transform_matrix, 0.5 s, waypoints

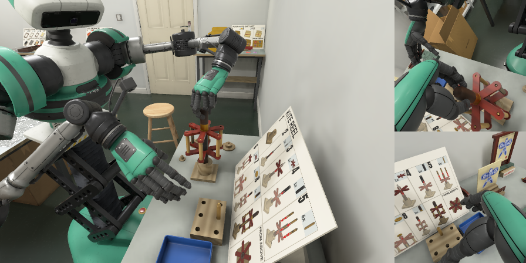R 526 -193 224, 42 51 -75, 77 -64 -1, 96, tips 15 -12 123, 21 106 124, 4 106 125, -13 107 122, -28 104 102. L 511 54 251, 0 1 -100, 41 91 1, 20, tips 15 -30 124, 24 -65 125, 6 -64 125, -10 -40 63, -21 -39 57. Base. Camera 722 -513 549, -33 79 -52, 93 37 -3
right matrix: 0.488 0.767 0.416 0.526 0.576 -0.641 0.507 -0.193 0.656 -0.007 -0.755 0.224; gripper: 0.096; thumb: 0.015 -0.012 0.123; index: 0.021 0.106 0.124; middle: 0.004 0.106 0.125; ring: -0.013 0.107 0.122; little: -0.028 0.104 0.102
left matrix: -0.912 0.410 -0.005 0.511 0.410 0.912 0.010 0.054 0.008 0.007 -1.000 0.251; gripper: 0.020; thumb: 0.015 -0.030 0.124; index: 0.024 -0.065 0.125; middle: 0.006 -0.064 0.125; ring: -0.010 -0.040 0.063; little: -0.021 -0.039 0.057
base: 0.000 0.000 0.000

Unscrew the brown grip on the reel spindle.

left matrix: -0.937 -0.349 -0.017 0.511 -0.349 0.937 0.006 0.056 0.014 0.011 -1.000 0.251; gripper: 0.005; thumb: 0.017 -0.044 0.120; index: 0.023 -0.056 0.123; middle: 0.006 -0.057 0.123; ring: -0.010 -0.040 0.059; little: -0.021 -0.041 0.054
